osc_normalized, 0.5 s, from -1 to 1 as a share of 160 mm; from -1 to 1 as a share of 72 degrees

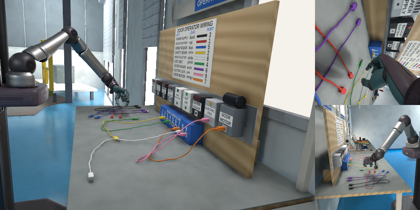R 572 159 77, -15 -71 -68, 98 -21 0, 16, tips 15 26 124, 15 69 125, 6 44 74, -10 40 66, -22 39 60. Base. Camera 329 -1246 392, 32 93 -21, 95 -31 6

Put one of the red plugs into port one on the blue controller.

[-0.002, 0.003, -0.006, 0.001, 0.002, -0.004, 0.66, 0.000, 0.000, 0.000, 0.000, 0.000, 0.000, 0.000, 0.000, 0.000, 0.000, 0.000, 0.000, 0.000, 0.000, 0.000, 0.000, 0.000, 0.000]
